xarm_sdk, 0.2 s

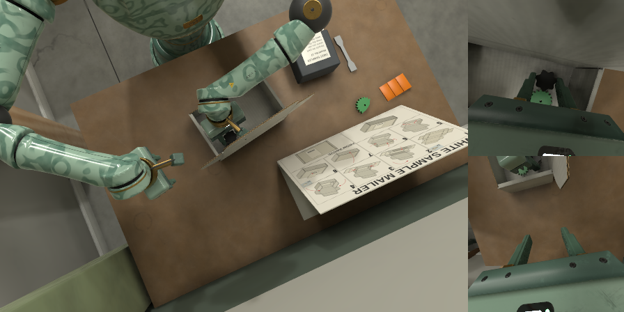R 470 -260 181, -1 18 -98, 100 7 0, 59. L 458 -63 33, 33 2 -94, 7 -100 0, 40. Base. Camera 593 -135 1051, -8 5 -100, 50 87 1
right.set_servo_cartesian([469.8, -260.3, 181.1, 179.9, -10.3, 94.2])
right.set_gripper_position(456)
left.set_servo_cartesian([458.1, -62.6, 33.4, 180.0, -19.4, 3.8])
left.set_gripper_position(306)
base.move(0.0, 0.0, 0.0)

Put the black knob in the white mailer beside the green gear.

right.set_servo_cartesian([469.7, -260.3, 181.2, 179.9, -10.3, 94.2])
left.set_servo_cartesian([458.0, -62.5, 19.9, 179.8, -19.6, 3.8])
left.set_gripper_position(228)
